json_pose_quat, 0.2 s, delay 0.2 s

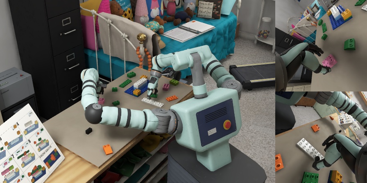R 427 77 49, 0 0 -100, -42 91 0, 28, tips 13 12 91, 13 67 91, 5 37 62. L 589 323 60, 0 0 -100, -73 68 0, 50, tips 13 -8 105, 20 -71 106, 6 -71 105. Base. Camera -896 1015 1092, 72 -46 -53, -54 -84 -1
{"right": {"position": [0.427, 0.077, 0.049], "rotation": [0.001, 0.217, -0.976, 0.001], "gripper": 0.028, "thumb": [0.013, 0.012, 0.091], "index": [0.013, 0.067, 0.091], "middle": [0.005, 0.037, 0.062]}, "left": {"position": [0.589, 0.323, 0.060], "rotation": [0.000, -0.401, 0.916, -0.001], "gripper": 0.050, "thumb": [0.013, -0.008, 0.105], "index": [0.020, -0.071, 0.106], "middle": [0.006, -0.071, 0.105]}, "base": [0.000, 0.000, 0.000]}

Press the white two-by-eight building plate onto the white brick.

{"right": {"position": [0.427, 0.076, 0.042], "rotation": [-0.002, 0.222, -0.975, 0.003], "thumb": [0.013, 0.011, 0.091], "middle": [0.005, 0.037, 0.063]}, "left": {"position": [0.589, 0.322, 0.059], "thumb": [0.013, -0.007, 0.104], "index": [0.021, -0.070, 0.106]}}
